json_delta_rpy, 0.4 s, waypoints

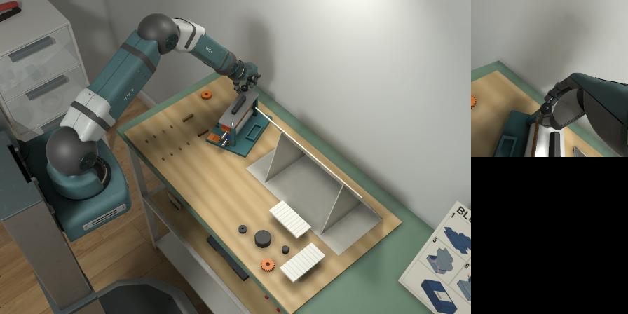R 694 225 141, -2 12 -99, 99 15 0, 32, tips 16 23 124, 21 70 126, 4 71 125. Base. Camera -62 -895 1467, 33 52 -78, 83 -56 -2

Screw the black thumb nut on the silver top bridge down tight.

{"arm": {"position": {"x": -0.8, "y": -0.4, "z": -0.5}, "rotation": {"roll": -8.4, "pitch": -1.5, "yaw": 12.0}, "thumb": {"thumb_x": -1.8, "thumb_y": 0.2, "thumb_z": 0.0}, "index": {"index_x": 0.1, "index_y": 0.5, "index_z": 0.0}, "middle": {"middle_x": 0.0, "middle_y": -0.7, "middle_z": -0.1}}}
